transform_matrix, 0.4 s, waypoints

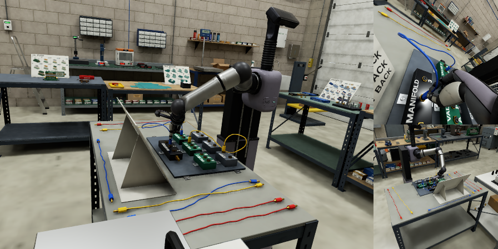R 122 -553 90, -8 -14 -99, -87 50 0, 0, tips 13 33 104, 16 46 105, 5 37 60, -8 34 53. Base. Camera 1202 -959 503, -87 39 -29, 38 92 8
matrix: -0.493 -0.866 -0.085 0.122 -0.854 0.500 -0.144 -0.553 0.167 0.002 -0.986 0.090; gripper: 0.000; thumb: 0.013 0.033 0.104; index: 0.016 0.046 0.105; middle: 0.005 0.037 0.060; ring: -0.008 0.034 0.053
base: 0.000 0.000 0.000

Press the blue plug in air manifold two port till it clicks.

matrix: -0.492 -0.866 -0.089 0.121 -0.853 0.500 -0.148 -0.552 0.173 0.003 -0.985 0.067; thumb: 0.015 0.047 0.098; index: 0.017 0.032 0.099; middle: 0.005 0.037 0.056; ring: -0.008 0.034 0.051
